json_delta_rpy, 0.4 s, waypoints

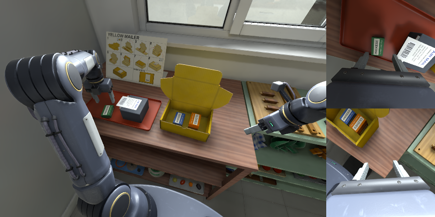R 426 -208 179, 25 24 -94, 70 -72 0, 72. L 428 465 105, 0 0 -100, 31 -95 0, 69. Base. Head 18 48. Camera 47 26 598, 64 21 -74, 32 -95 0

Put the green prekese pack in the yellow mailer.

{"right": {"position": {"x": -0.1, "y": 0.1, "z": 0.0}}, "left": {"position": {"x": -1.7, "y": 12.9, "z": -59.1}, "rotation": {"roll": 0.2, "pitch": 0.0, "yaw": 0.0}}, "head": {"pan": -0.2, "tilt": 0.0}}
